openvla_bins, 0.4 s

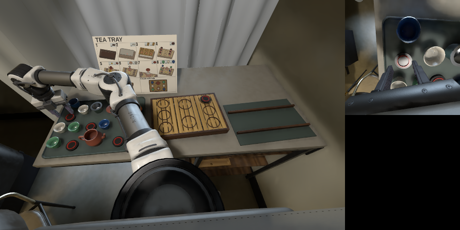R -528 -11 674, -1 58 82, 93 -30 22, 48. Base. Camera 598, 0 -58 -82

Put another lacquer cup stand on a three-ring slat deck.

130 137 142 128 128 128 112 128 128 128
